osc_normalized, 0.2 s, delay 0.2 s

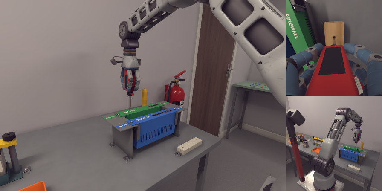R 945 -5 210, 0 -1 -100, 98 -18 0, 35, tips 19 -26 146, 18 25 146, -18 27 146, -18 -25 146. Base. Camera 336 412 377, 74 -61 -27, -63 -78 3

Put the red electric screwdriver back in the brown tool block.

[0.002, 0.000, -0.093, 0.000, 0.000, 0.000, 0.69, 0.000, 0.000, 0.000, 0.000, 0.000, 0.000, 0.000, 0.000, 0.000, 0.000, 0.000, 0.000, 0.000, 0.000, 0.000]
